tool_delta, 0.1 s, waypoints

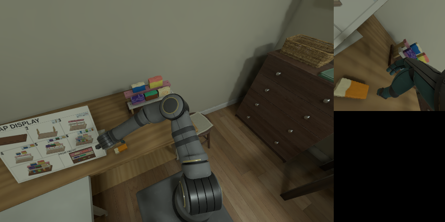R -242 679 416, 14 98 11, -11 -9 99, 49, tips 13 9 105, 20 70 105, 5 70 105. Base. Camera 734, 0 74 67, 100 0 0

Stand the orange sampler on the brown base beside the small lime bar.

R544459500497472460499t500500500i500500500m500500500 B499499500
